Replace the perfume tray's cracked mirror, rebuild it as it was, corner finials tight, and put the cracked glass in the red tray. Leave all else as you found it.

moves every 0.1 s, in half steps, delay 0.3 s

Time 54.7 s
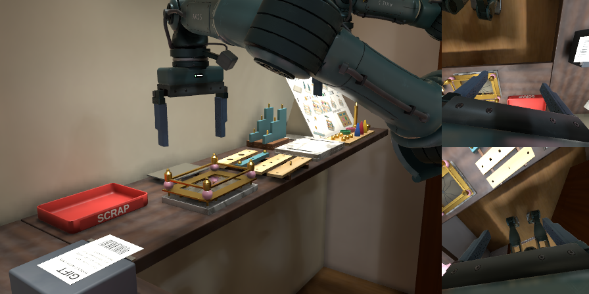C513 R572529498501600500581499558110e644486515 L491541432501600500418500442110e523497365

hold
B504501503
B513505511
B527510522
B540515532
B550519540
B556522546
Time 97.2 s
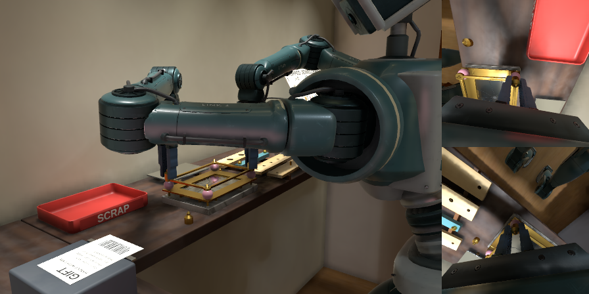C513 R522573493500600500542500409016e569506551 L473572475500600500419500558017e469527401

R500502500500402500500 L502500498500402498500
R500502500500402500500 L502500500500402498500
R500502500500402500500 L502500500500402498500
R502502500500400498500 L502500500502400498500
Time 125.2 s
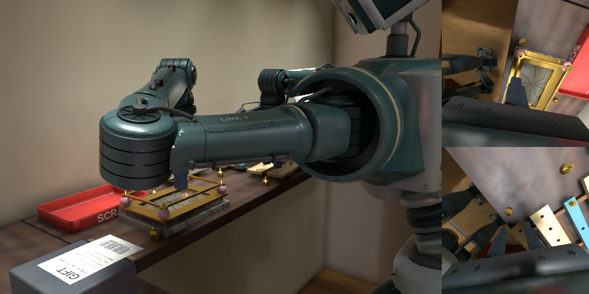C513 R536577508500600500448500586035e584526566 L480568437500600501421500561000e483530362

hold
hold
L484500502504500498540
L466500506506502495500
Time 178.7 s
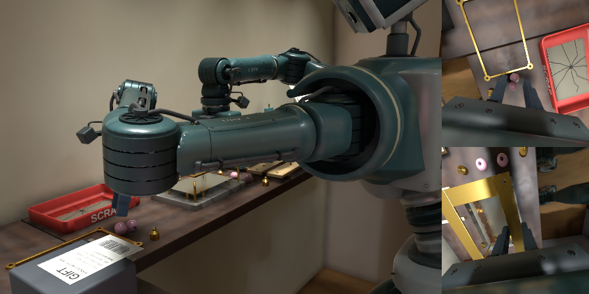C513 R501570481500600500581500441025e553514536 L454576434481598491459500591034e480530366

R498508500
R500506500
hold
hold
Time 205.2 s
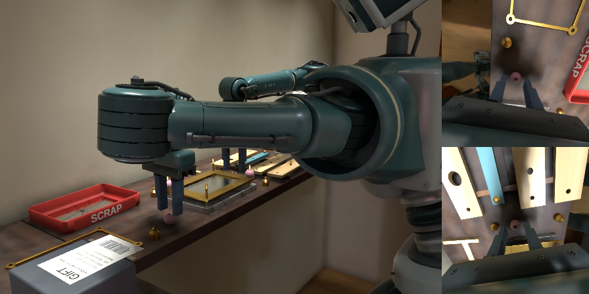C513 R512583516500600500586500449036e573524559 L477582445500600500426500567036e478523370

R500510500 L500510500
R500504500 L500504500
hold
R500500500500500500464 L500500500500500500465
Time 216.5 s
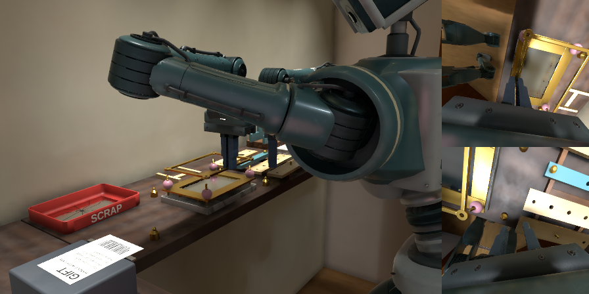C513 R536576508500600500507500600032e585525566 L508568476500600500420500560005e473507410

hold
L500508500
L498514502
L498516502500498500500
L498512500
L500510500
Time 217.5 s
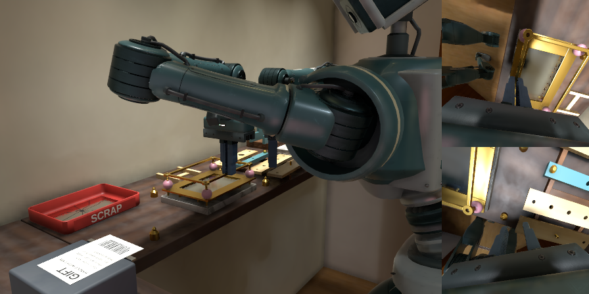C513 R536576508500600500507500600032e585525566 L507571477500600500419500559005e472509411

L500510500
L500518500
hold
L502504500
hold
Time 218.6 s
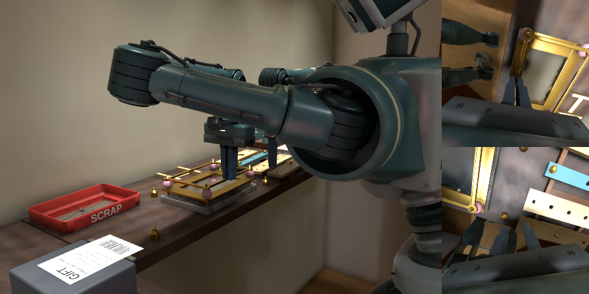C513 R536576508500600500507500600032e585525566 L507574477500600500420500559005e472510411

hold
hold
L500490500
L500470500
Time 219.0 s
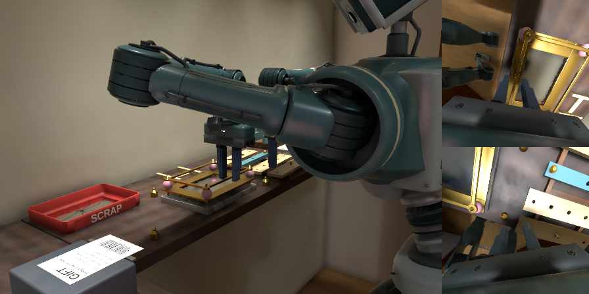C513 R536576508500600500507500600032e585525566 L507574477500600500420500559026e472511411

R493504493 L488458501500484500506
R484512480500498500500 L464458506500456500500e506476483
R477520470 L441474511500426500500e504484481
R479526472500498498500 L425492514500404500500e502492484
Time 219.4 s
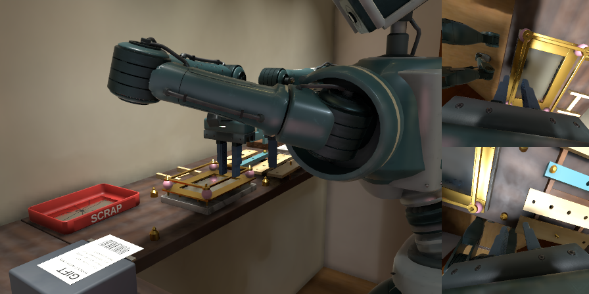C513 R536576508500600500507500600032e584525566 L507569477500600500417500556030e472508410

R486522483500498500500 L419504515500394500500e501496488
R493512493 L415506515502390500500e501496492
L415506515502390500500
L415508515500392500500
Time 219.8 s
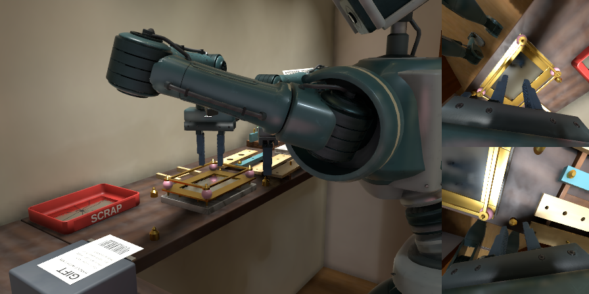C513 R532581503500600500506500600032e578527563 L493566479500600500400500497032e473506407

L415510515500390500500
L415510515500390500500e502498514
L425520512500404502500
L441540511500422502500
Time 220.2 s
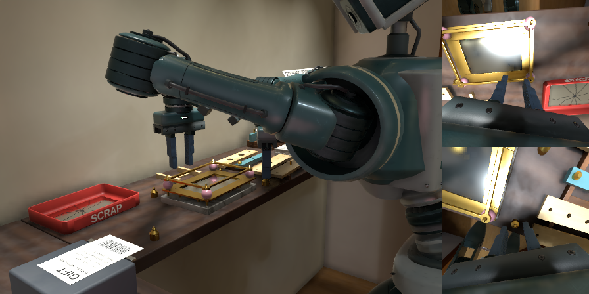C513 R532581502500600500505500600032e577527563 L475568482501600500432500426032e473507408

L462556506500450502500
L482554504500478500500
L496536502502494500500
hold
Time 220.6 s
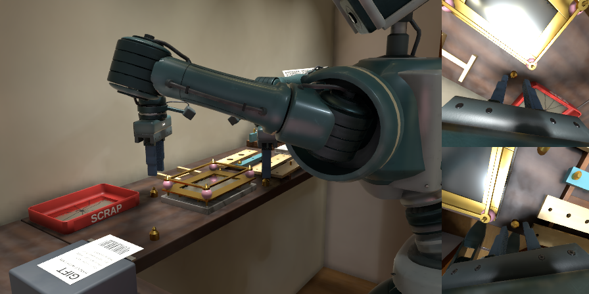C513 R532581502500600500505500600032e578527563 L462575484500600499482499402032e472510411

L500504500
hold
hold
hold
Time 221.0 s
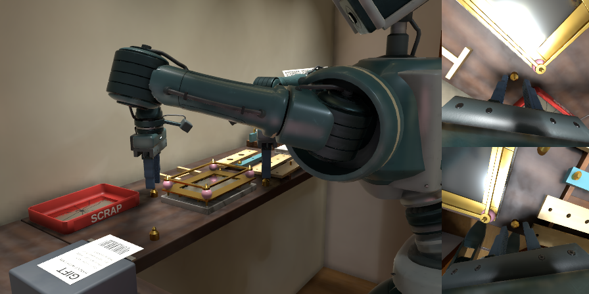C513 R532581502500600500505500600032e578527563 L462580485501600500485500401032e472512412

R498508500 L502508502
R496518500 L500518504
R498524500 L500524504
R498524500 L500524502e499504508
R500522500 L500522500
R500518500 L500518500
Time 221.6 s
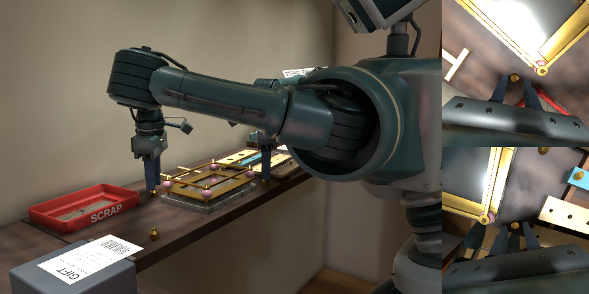C513 R531583502500600500505500600032e577529563 L462582485500600500485500401032e471513413

R500512500
L500504500
hold
R500498500500500500468 L500500500500500500468
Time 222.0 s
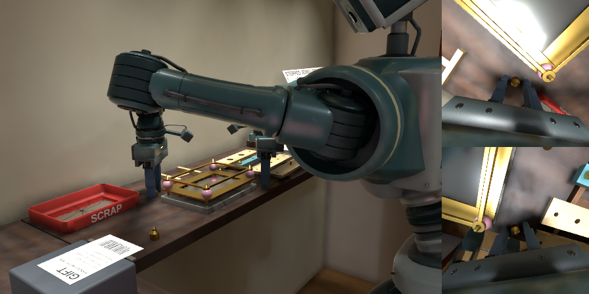C513 R531587502500600500505500600032e577531563 L462587486501600500485500401032e471514413

hold
hold
hold
hold
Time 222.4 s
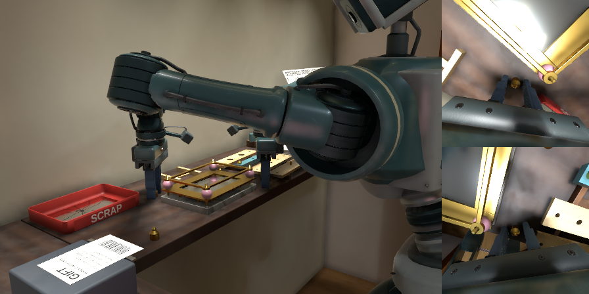C513 R531588502500600500505500600023e577531563 L462587486501600500485500401024e471514413

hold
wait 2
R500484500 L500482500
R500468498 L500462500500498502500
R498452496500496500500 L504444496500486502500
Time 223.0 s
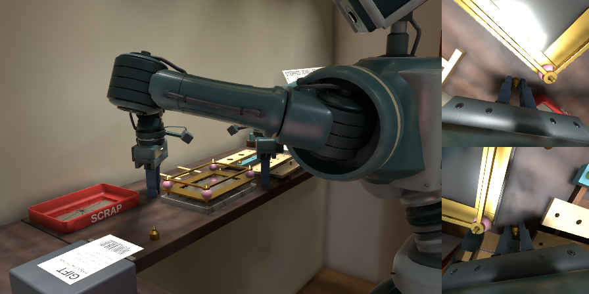C513 R531588502500600500505500600017e577531563 L462587486500600500485500401017e471514413

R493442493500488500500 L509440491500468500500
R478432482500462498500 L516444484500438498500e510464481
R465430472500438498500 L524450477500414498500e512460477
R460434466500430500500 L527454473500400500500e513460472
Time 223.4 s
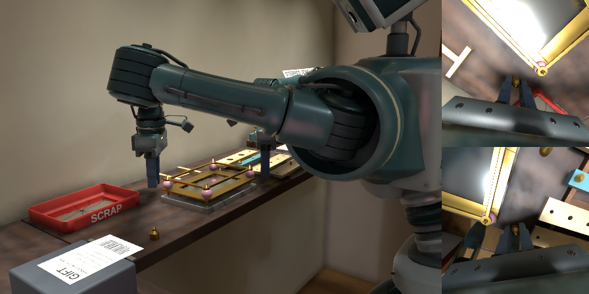C513 R531579502500600500502500600017e576526562 L463577485500600500496500400017e472510411

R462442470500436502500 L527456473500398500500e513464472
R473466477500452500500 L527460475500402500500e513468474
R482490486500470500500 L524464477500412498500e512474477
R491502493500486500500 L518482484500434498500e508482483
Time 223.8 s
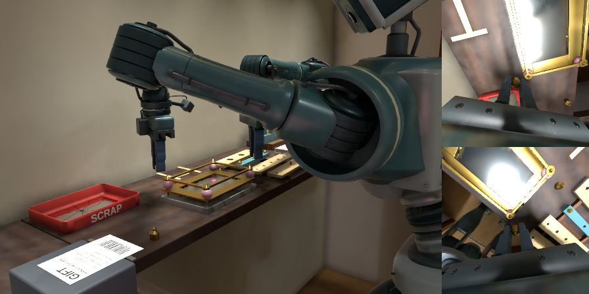C513 R523565496500600500458500591017e568520555 L468567480500600500559500419018e475502406

R498502498 L511498491500458500500
L506506495500480500500
hold
hold
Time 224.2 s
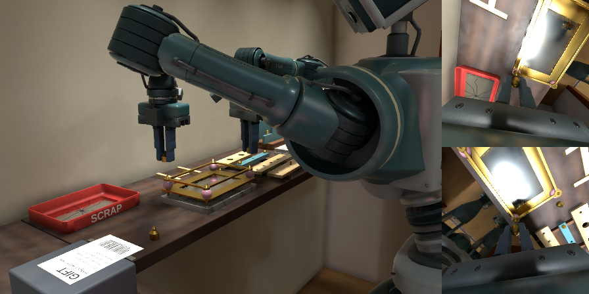C513 R521564494500600500446500584017e566519553 L472563476500600500590500456017e476498402

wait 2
R498514500 L500514500
R498528498 L500528502
R498534498 L500534500
R498530498 L500530500
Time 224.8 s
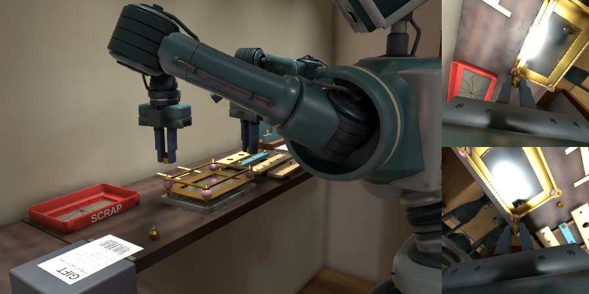C513 R521564494500600500446500584017e566520553 L472563476500600500591500458017e476498402

R498524500 L500524500
R500516500 L500516500
R500508500
L500502500
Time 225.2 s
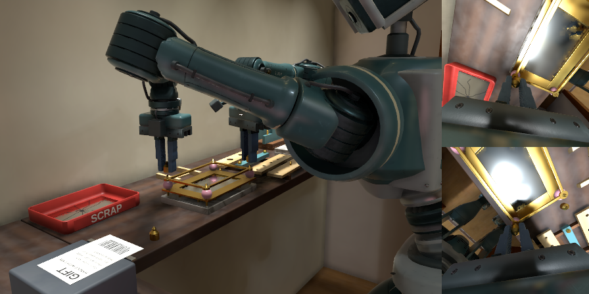C513 R520570494500600500446500584017e566523553 L472570476500600500591500458017e475501403

hold
hold
R500502500 L500502500
R500506500 L500506500
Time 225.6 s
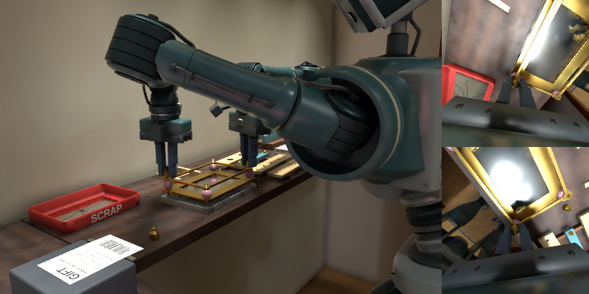C513 R520572494500600500446500584017e566524554 L472571476500600500591500458017e475501403

R500508500500520500500 L500508500500520500500
R500506500500558500500 L500506500500558500500
R500504500500586500500 L500504500500588500500
R500504500500598500500 L500504502500598500500
R500504500500600500500 L500502502500598500500
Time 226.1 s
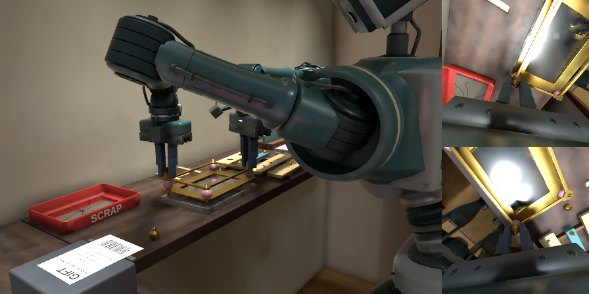C513 R520573494500600500454500589017e566524554 L472572476500600500586500449017e474503402

R500504498500600500500 L500502502500600500500
R500502498500600500500 L500502500498600500500
R500502498500600500500 L500502500498600500500
R500502498500600500500 L500502500500600500500
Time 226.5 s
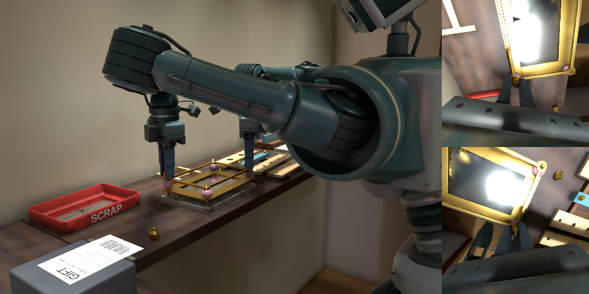C513 R520573494500600500521500598017e566523554 L472572476500600500535500406017e473507402

R500502498500600500500 L500502502500600500500
R500502498500600500500 L500502500500600500500
R500504498500598500500 L500502500498598500500
R500504498500600500500 L500502500498600502500
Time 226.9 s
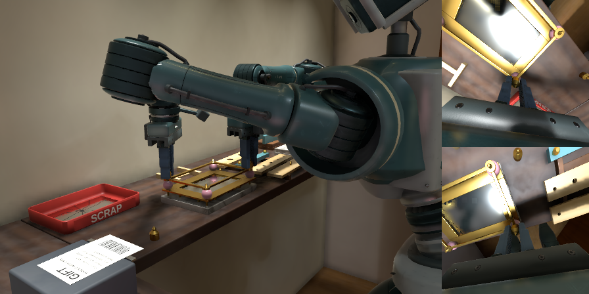C513 R520573494500600500580500560017e566522554 L472572476500600500465500407017e472510401

R500502500500600500500 L500502500500598502500
R498502500500600500500 L500502500500598500500
R498502500500600500500 L500502500498598500500
R498502500500602500500 L500502500498600500500
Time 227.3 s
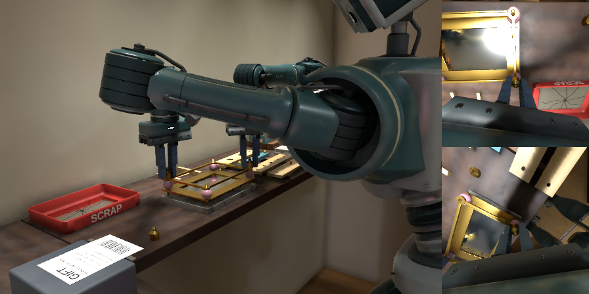C513 R521573494500600500600500494017e567520554 L472572476500600500412500452017e471513401

R498502500500600500500 L500502500498598500500
R500502500500600500500 L500504500498598500500
R498502500500600500500 L500504500500600502500
R498502502500600500500 L500502500500600502500
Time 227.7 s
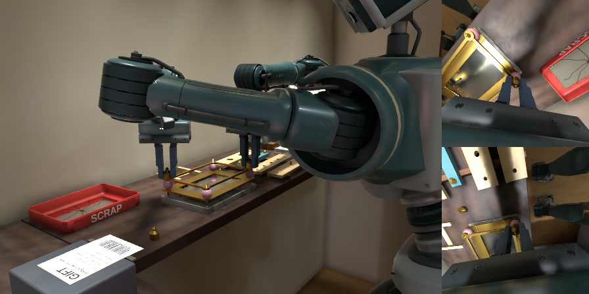C513 R521573494500600500572500431017e567518554 L472572476500600500402500520017e471516401

R500502502500600500500 L500502500498600500500
R500502502500600502500 L500502500498598500500
R500502502500602502500 L500502500498598500500
R500502502500600500500 L500504500500598500500
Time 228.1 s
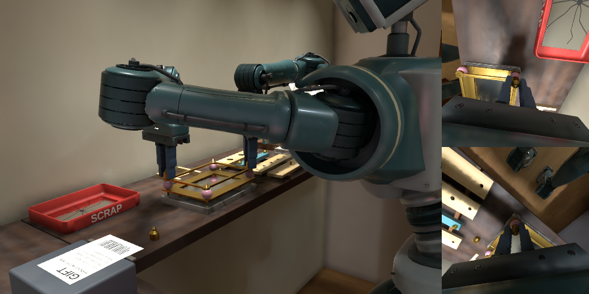C513 R521573494500600500510500401017e567516554 L472572476500600501439500579017e470519401

R500504502500598500500 L500502500498598500500
R500504502500600500500 L500502500498600500500
R500506502500600500500 L500502500500600500500
R500504502500600500500 L500504500500598500500
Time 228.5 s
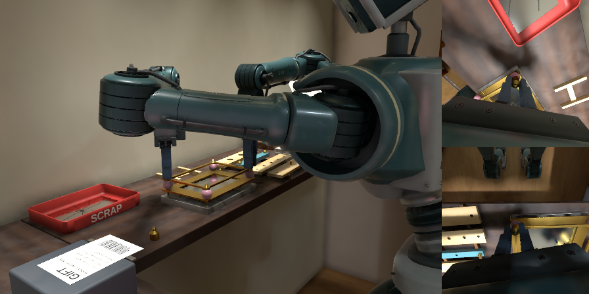C513 R521573494500600500443500418017e568514553 L472572476501600500505500600017e470521401

R502504502500600500500 L500502500500598500500
R502504500500598500500 L500502500500596502500
R502504500500570500500 L500502500498570502500
R502504500500532500500 L500502500498532500500
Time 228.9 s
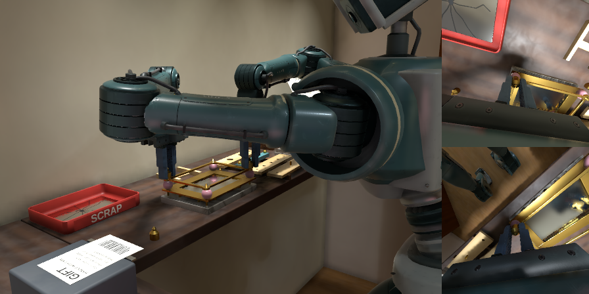C513 R521573493500600500403500475017e568511552 L472572476501600500569500573017e470523401

hold
L500502500500500500500
R504504500500500498510 L500502500500500500510
R504502500500490498509 L500502500500488500500
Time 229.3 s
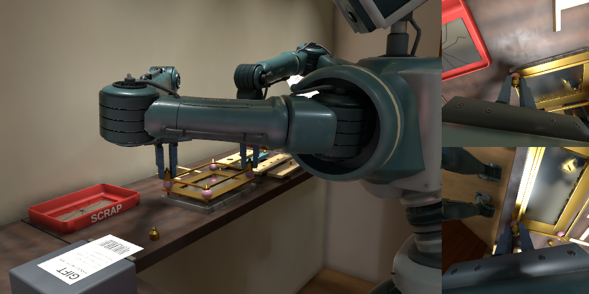C513 R521573493500600501401500516017e568510552 L472572476500600500592500540017e469524401

R500498500498474500500 L500500500500472502500
R500496500498442500500 L500496500502442502500e502488496
R500498502500410500500 L500496500502410500500
R500500500500390500500 L500498500502390500500
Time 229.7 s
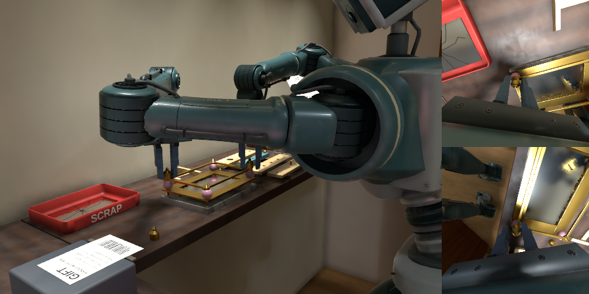C513 R521573493501600500401501511026e568510552 L472572476500600500590500544027e469524401

R500500500500384500500 L500500502500384500500
R500502500500384500500 L500500502500384500500e500494502
R500500500500384500500 L500500500502384500500
R500500500500384500500 L500500500502384500500e502488496
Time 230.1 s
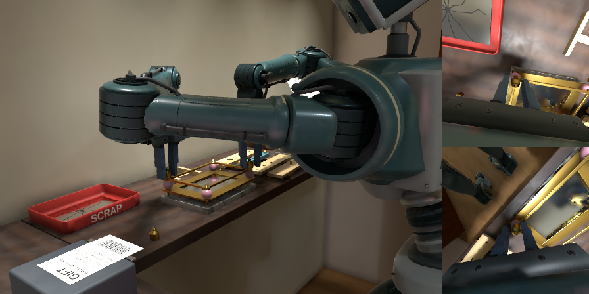C513 R521573493501600500414500449026e567514553 L472572476499600500545500589027e470523401

R500500500500382500500 L500500500502382500500
R500502500500384500500 L500500500500384500500
R500500500500384500500 L500500500502384498500
R500500500500384500500e498508500 L500500500502384498500e502492500
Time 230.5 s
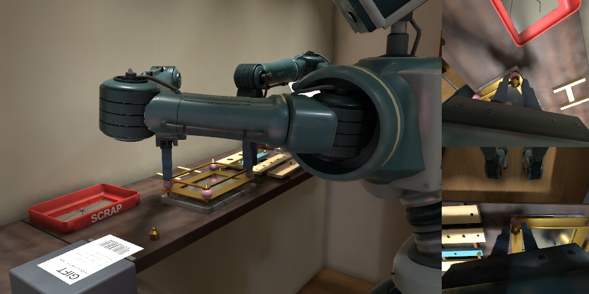C513 R521573493500600500480500402026e567517553 L472572476499600500465500593027e470521401

R500500500500384498500 L500500500502384500500
R500500500500384498500 L500500500500384500500
R500500500498382500500 L500502500502384500500e500494502
R500500500498384500500 L500500500502384500500
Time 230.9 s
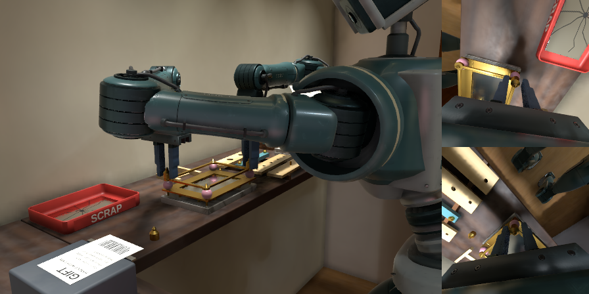C513 R521573493500600500558500419026e566520553 L472572476500600500407500537027e470520401

R500502500500384500500 L500500500502382500500
R500502500500386500500 L500500500502384498500e502492500
R500500500500384500500 L500500500502384498500
R500500500500384500500 L500498500502386500500
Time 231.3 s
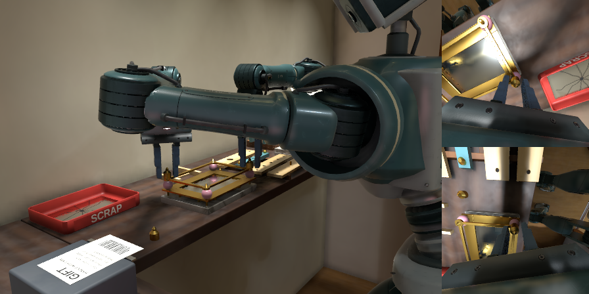C513 R521573493500600500599500489026e566522554 L472572476499600500410499456027e470519401

R500500500500384498500 L500500500500384500500e502488498
R500500500500384498500 L500502500500384500500
R500500500500384500500 L500500500502384500500
R500500500498384500500 L500500498502384500500
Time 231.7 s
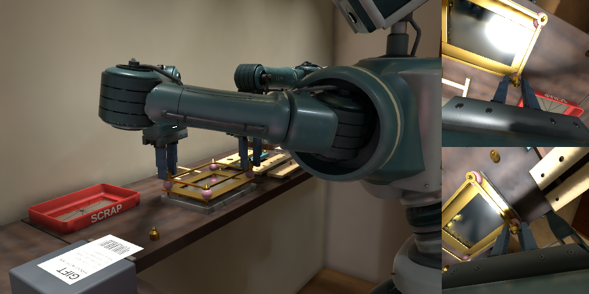C513 R521573493500600500575500566026e566525554 L472572476499600500472500404027e470517401

R500500500500384500500 L500500498502384500500e502490498
R500500502500384500500 L500500500502384500500
R500500500500384500483 L500500502502386500483
R500500500500426500500 L500500500502426500500
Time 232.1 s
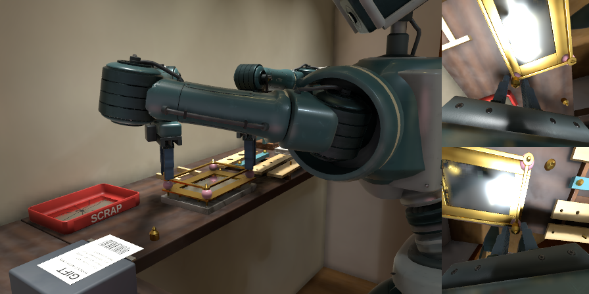C513 R521573493501600500503500600026e566527554 L472572476499600500551500414027e471516401

R500500500500488500500 L500500500500488500500
R502500498500550500500 L500500500500548500500e500500502
R502500498500590500500e500486498 L500500500498590500500
R502500498500612500500 L500500500498610500500
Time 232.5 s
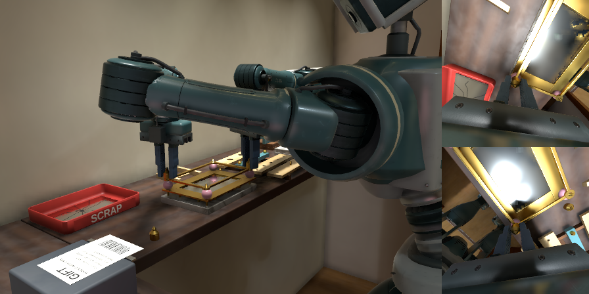C513 R521573494500600500443500582017e565527554 L472572476499600500592501461017e471515401

R502500498500618500500 L500500500498616500500e498508502
R502500498500618500500 L500500500500616500500
R502500498500616500500 L500500500498616500500
R502500500500616500500 L500500500498616500500e500502498
